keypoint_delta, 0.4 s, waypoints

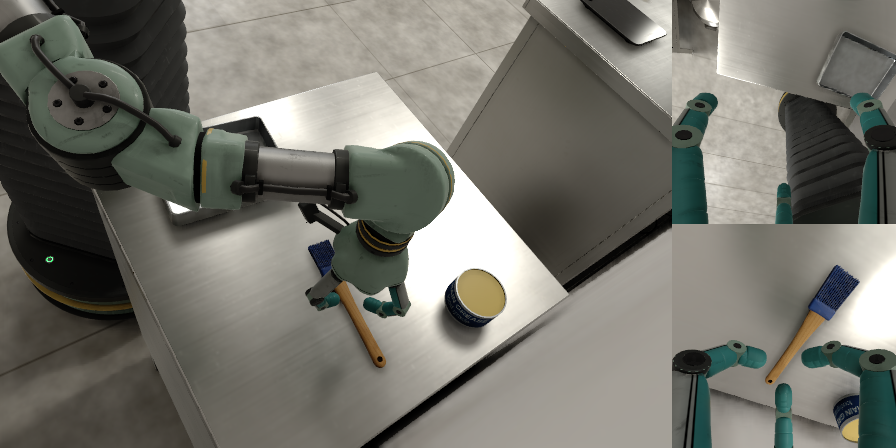R 147 573 268, 1 100 -3, 88 0 47, 40, tips 0 -28 133, 24 14 132, -24 14 132. L 61 347 685, 0 100 0, -20 0 -98, 142, tips 0 82 147, 71 -41 147, -71 -41 147. Camera 643, 18 82 54, 98 -22 0

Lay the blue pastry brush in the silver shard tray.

R518549521493500506502500509t500500500i500500500m500500500 L500500500
